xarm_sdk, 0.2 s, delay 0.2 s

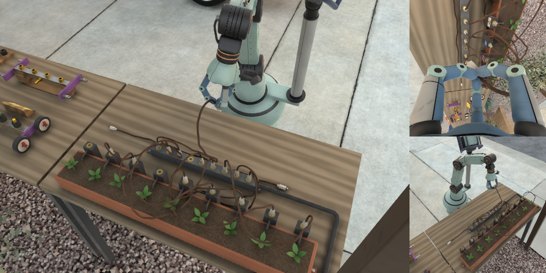R 460 63 1215, 23 -10 -97, 88 -40 25, 3, tips 0 -9 130, 9 2 133, -10 3 133. Base. Camera 1097 352 1908, -57 -30 -77, -43 90 -3
arm.set_servo_cartesian([459.5, 63.3, 1214.9, 165.6, 0.1, 65.4])
arm.set_gripper_position(19)
arm.move_thumb(0.0, -9.1, 129.6)
arm.move_index(8.9, 2.5, 133.3)
arm.move_middle(-10.0, 3.2, 132.7)
base.move(0.0, 0.0, 0.0)

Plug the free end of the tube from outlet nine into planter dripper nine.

arm.set_servo_cartesian([493.3, -33.5, 1272.2, 154.5, 0.2, 73.7])
arm.set_gripper_position(0)
arm.move_thumb(0.0, -7.9, 129.4)
arm.move_index(-0.3, -0.2, 126.8)
arm.move_middle(-1.9, 1.1, 127.5)
